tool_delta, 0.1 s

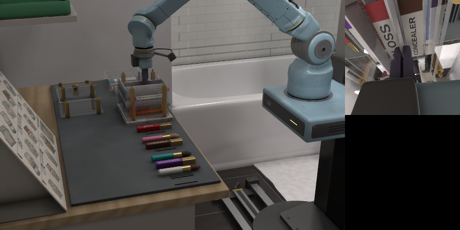R -98 550 1580, 0 100 0, -26 0 97, 2. Base. Camera 665, 0 39 92, 100 1 0

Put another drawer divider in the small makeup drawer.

R500500500500500500510
